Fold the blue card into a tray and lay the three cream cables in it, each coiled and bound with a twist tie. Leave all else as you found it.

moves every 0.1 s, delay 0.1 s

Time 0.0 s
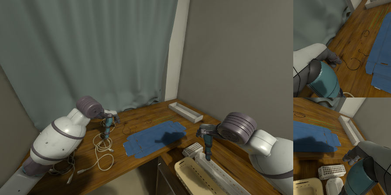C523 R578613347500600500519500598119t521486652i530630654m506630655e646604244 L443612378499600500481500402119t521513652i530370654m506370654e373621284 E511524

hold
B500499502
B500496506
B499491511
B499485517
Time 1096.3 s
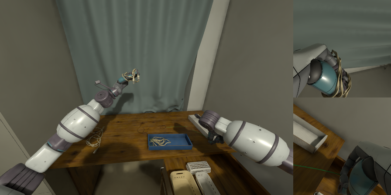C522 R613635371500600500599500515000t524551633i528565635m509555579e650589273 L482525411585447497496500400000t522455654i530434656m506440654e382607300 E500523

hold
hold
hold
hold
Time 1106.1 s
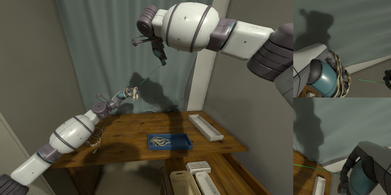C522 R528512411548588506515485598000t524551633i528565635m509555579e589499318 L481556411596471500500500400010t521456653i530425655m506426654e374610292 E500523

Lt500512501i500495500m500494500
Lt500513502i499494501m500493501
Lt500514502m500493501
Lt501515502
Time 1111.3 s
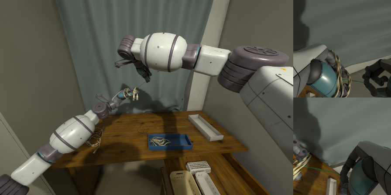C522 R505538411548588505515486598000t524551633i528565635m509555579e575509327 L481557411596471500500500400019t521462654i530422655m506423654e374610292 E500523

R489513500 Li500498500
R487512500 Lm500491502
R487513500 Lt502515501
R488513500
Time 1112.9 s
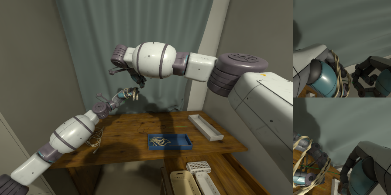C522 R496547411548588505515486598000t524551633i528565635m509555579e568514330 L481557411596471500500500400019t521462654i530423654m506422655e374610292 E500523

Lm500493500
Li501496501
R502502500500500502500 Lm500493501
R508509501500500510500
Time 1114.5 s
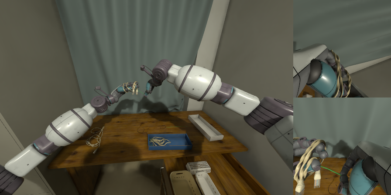C522 R498564411454588506521504598000t524551633i528565635m509555579e609549322 L481546411596472500500500400019t521462654i530423655m506423654e370601294 E500523

R498502500
Li500497500m499493501
hold
hold
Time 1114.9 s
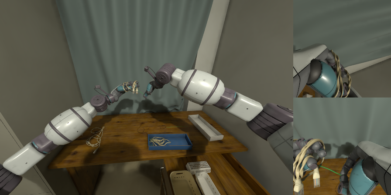C522 R497565411447585506520505598000t524551633i528565635m509555579e612554320 L481545411596472500500500400018t521461653i530423654m505422655e370599295 E500523

Lm500493501
Lt502510502m500496501
Lt500498500i500502500m500503500
Lt500495500i500503500m500505500
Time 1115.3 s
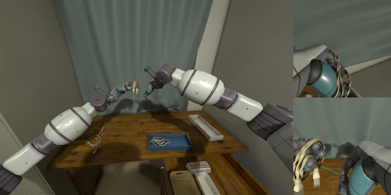C522 R497565411447585506520505598000t524551633i528565635m509555579e612554320 L481545411596472500500500400018t521461653i530423654m506423654e370599295 E500523

Lt500494500m500505500
Lt500495500i500503500m500505500
Lt500496500i500503500m500505500
Lt500496500i500503501m500505500
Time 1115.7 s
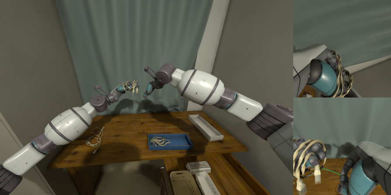C522 R497565411447585506520505598000t524551633i528565635m509555579e612554320 L481545411596472500500500400007t521455653i530426654m506429655e370599295 E500523

Lt500496500i500503500m500505500
Lt500496500i500504500m500505500
Lt500495500i500506500m500506500
Lt500494499m500506499
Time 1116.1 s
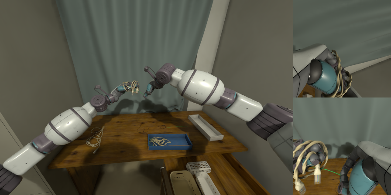C522 R497565411447585506520505598000t524551633i528565635m509555579e612554320 L481545411596472500500500400000t521452654i530430655m506434655e370599295 E500523

Lt500497499i500507500
Li500508499
Lt501486496i500508497m501505498
Lt503473491i500513494m501508496
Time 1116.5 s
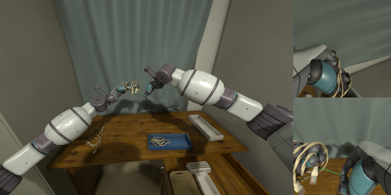C522 R497565411447585506520505598000t524551633i528565635m509555579e612554320 L481545411596472500500500400000t521456655i530436655m505437655e370599295 E500523

Lt504461485i499519491m501511494
Lt504460484i499519491m501511494
Li498519491
Li499519491
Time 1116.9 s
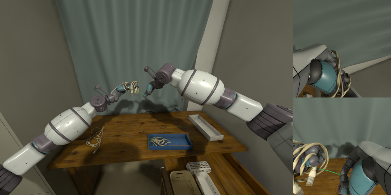C522 R497565411447585506520505598000t524551633i528565635m509555579e612554320 L481545411596472500500500400000t521455655i528437655m505442653e370599295 E500523

Li500520491
hold
hold
Li497519491
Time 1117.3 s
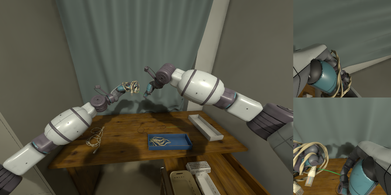C522 R497565411447585506520505598000t524551633i528565635m509555579e612554320 L481545411596472500500500400000t523455655i532438655m506442653e370599295 E500523

Li496518491
Li497519491
Li501519491
Lt505463486i503518492m501504498
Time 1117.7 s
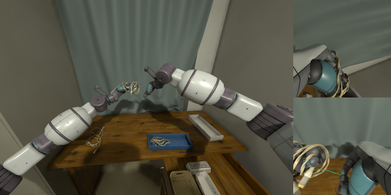C522 R497565411447585506520505598000t524551633i528565635m509555579e612554320 L481545411596472500500500400000t520455655i526437655m506444652e370599295 E500523

Lt504470490i502514494m500502499
Lt503474492i502511496m500501500
Lt503474491i502512495m500502499
Lt502474491i500515494
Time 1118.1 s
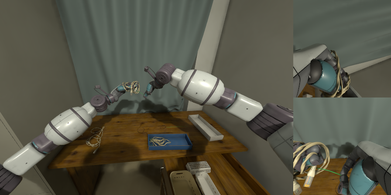C522 R497565411447585506520505598000t524551633i528565635m509555579e612554320 L481545411596472500500500400000t522453655i530434656m506441654e370599295 E500523

hold
Lt502474491
Lt502473491i499517494
R498501500500500504500 L500498500t502473490i499517493m501505497
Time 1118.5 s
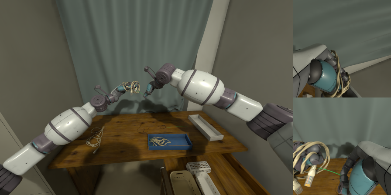C522 R497565411447585506520505598000t524551633i528565635m509555579e612554320 L481545411596472500500500400000t522452655i530433656m506441654e370599295 E500523

R492503500500500514500 L500493500500500501500t502472490i499518493
R488505499499500523500 L500489500t502471489m501506497
R487506499499500527500e511538488 L501487500500500501500
R486504499500500528500e509539488 L501488500500500502500t502470489i499519492
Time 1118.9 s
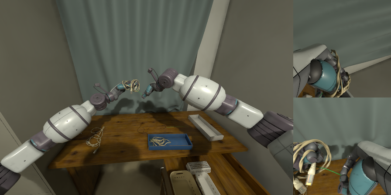C522 R492566411430571506518510598000t524551633i528565635m509555579e614561318 L481543411596473500500500400000t522452655i530433656m507440654e369596295 E500523

R483502499501500528500e505541488 L501487500
R481502499500500528500e500543490 L500489500500500501500t502469488i498520492
R480500500500500529500e495544491 L499488500500500501500m500508496
R480499500500500529500e490546491 L499490500500500502500t501468487
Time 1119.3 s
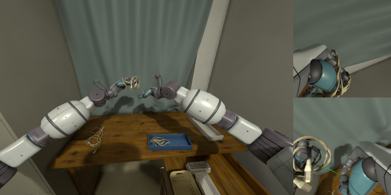C522 R484566411408539506513516598000t524551633i528565635m509555579e616577314 L481537411597475500500500400000t522452655i530433656m507441654e367590297 E500523

R479497499500500528500e484547491 L500489500i499521491
R479496499500501528500e478548492 L501491500t503467487
R478496500500501528500 L500491500500500501500i499522490
R481497500500500524500 L499493500t503466486
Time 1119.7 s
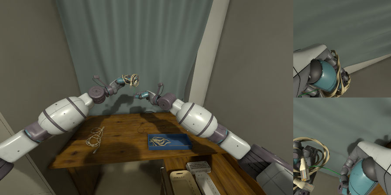C522 R475563411400501506506520598000t523551633i528565635m509555579e610595311 L481534411597476500500500400000t522452655i530433656m506441654e365585298 E500523

R489497500500500515500 L499495500500500501500t502465485i497523490m501508495
Lt499464485
hold
Li498525489
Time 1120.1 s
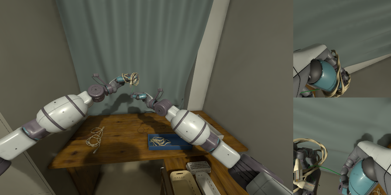C522 R472561411401484506502521598000t523551633i528565635m509555579e602607309 L481532411597478500500500400000t522450655i530432656m507444652e364582298 E500523

hold
hold
Lt503465485
L499500500
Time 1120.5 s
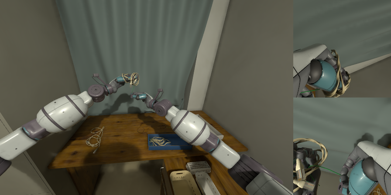C522 R471561411401484506502521598000t523551633i528565635m509555579e602607309 L481532411597478500500500400000t522451655i530432656m507444652e364582298 E500523

hold
hold
hold
hold
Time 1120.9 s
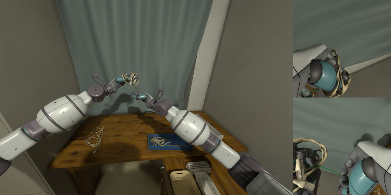C522 R471561411401484506502521598000t523551633i528565635m509555579e602607309 L481532411597478500500500400000t522451655i530432656m507444652e364582298 E500523

hold
hold
hold
hold
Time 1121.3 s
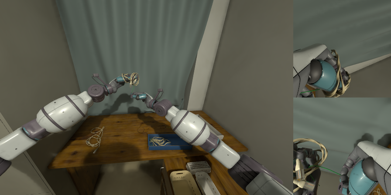C522 R471561411401484506502521598000t523551633i528565635m509555579e602607309 L481532411597478500500500400000t522451655i530432656m507444652e364582298 E500523

R493495500500500509500 L500498500
R486491500500500519500 L500495500
R481491500500500523500 L499495501
R482489501500501524500 L498494501
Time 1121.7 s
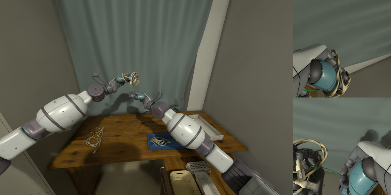C522 R468558411405468505499521598000t523551633i528565635m509555579e596613308 L481531411597478500500500400000t522451655i530432656m507444652e364582298 E500523

R483488501500501524500 L500495500
R485488500500501524500 L501496499
R486487500500501525500 L501496499
R486488500500500525500 L500497500
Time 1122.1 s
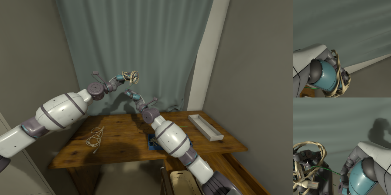C522 R463553411418443506493519598000t523551633i528565635m509555579e576628304 L481529411597478500500500400000t522451655i530432656m507444652e364580298 E500523

R487488500500500524500
R489487500500500522500
R493493500499501515500
hold
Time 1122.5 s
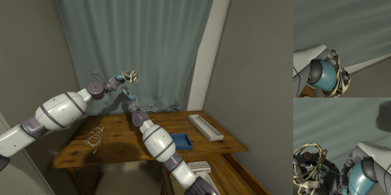C522 R459546411441419505487515598000t523551633i528565635m509555579e557634302 L481529411597478500500500400000t522450655i530432656m507444652e364579298 E500523

hold
hold
hold
L500500500
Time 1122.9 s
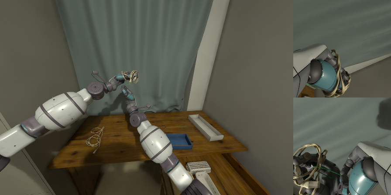C522 R458546411446416506487515598000t523551633i528565635m509555579e552635300 L481528411597478500500500400000t522451655i530432656m507444652e364579299 E500523

hold
R501501500500500498500
R507506500500499488500
R513510500500499478500 L500500500500500499500
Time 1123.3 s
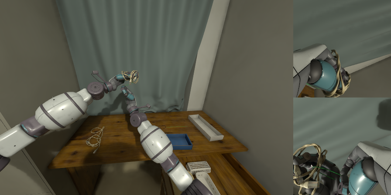C522 R458546411444417506487516598000t523551633i528565635m509555579e553635300 L481528411597478500500500400000t522451655i530432656m507444652e364579299 E500523

R518511500500500474500
R517511500501500473500e559475511 L502500500500500499500
R516510499501500472500e564465514
R517507500500500472500e565457516 L499500500500500498500
